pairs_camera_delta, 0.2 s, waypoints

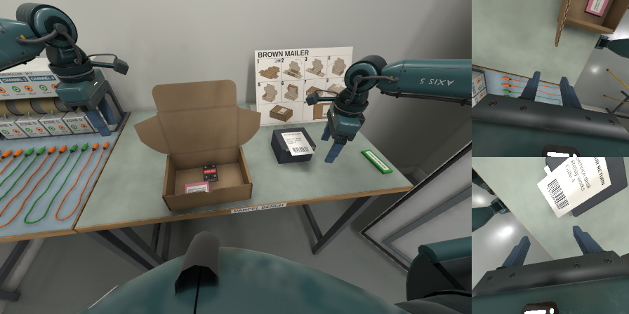R 268 -29 526, -1 69 72, 22 -70 68, 86. L -328 -81 462, -1 71 71, 18 70 -69, 40. Base. Head -9 46. Camera 1332, 0 -70 -72

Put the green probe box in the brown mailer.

R: position x=+66 y=-13 z=+10 rotation rx=+0.0 ry=+13.6 rz=+13.5 | L: position x=+0 y=+0 z=+0 | base forward=+0 left=+0 turn_left=+0.0
